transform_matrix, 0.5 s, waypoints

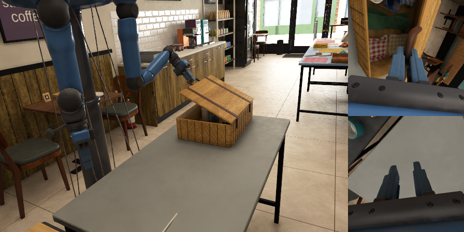R 316 -396 1010, 13 -5 -99, -85 50 -14, 29. L 280 493 1093, 67 0 -74, 74 1 67, 12. Base. Camera 998 -922 1451, -49 80 -34, 86 50 -7
right matrix: -0.504 -0.853 0.135 0.316 -0.863 0.503 -0.047 -0.396 -0.027 -0.140 -0.990 1.010; gripper: 0.029
left matrix: -0.004 0.739 0.673 0.280 1.000 0.010 -0.004 0.493 -0.010 0.673 -0.739 1.093; gripper: 0.012
base: 0.000 0.000 0.000

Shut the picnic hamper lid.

right matrix: -0.504 -0.853 0.134 0.316 -0.863 0.503 -0.048 -0.396 -0.027 -0.140 -0.990 1.011
left matrix: 0.001 0.797 0.603 0.256 1.000 -0.001 -0.001 0.494 0.000 0.603 -0.797 1.033; gripper: 0.008
